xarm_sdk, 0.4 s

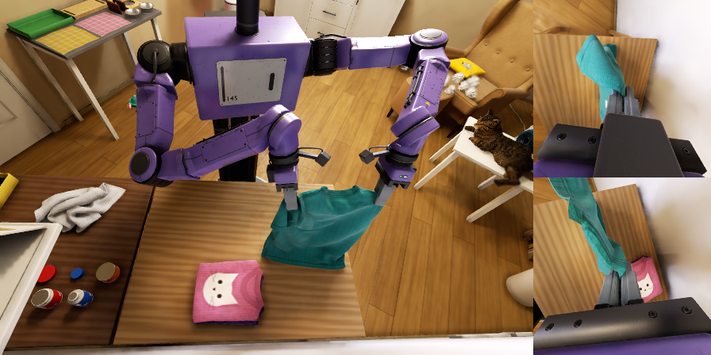R 490 31 342, 45 16 -88, 85 -37 37, 7. L 528 270 344, 35 -11 -93, 88 -32 36, 6. Base. Camera 743 -157 883, -52 22 -82, 25 96 10
right.set_servo_cartesian([489.5, 31.1, 342.2, 157.4, -17.5, 73.7])
right.set_gripper_position(62)
left.set_servo_cartesian([528.3, 270.5, 343.8, 158.6, -0.7, 70.5])
left.set_gripper_position(58)
base.move(0.0, 0.0, 0.0)

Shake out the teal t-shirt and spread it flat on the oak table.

right.set_servo_cartesian([541.2, 23.7, 400.7, 156.7, -19.9, 71.5])
right.set_gripper_position(63)
left.set_servo_cartesian([582.1, 264.2, 403.1, 157.5, -1.8, 69.8])
left.set_gripper_position(49)
base.move(-0.1, 0.0, 0.0)
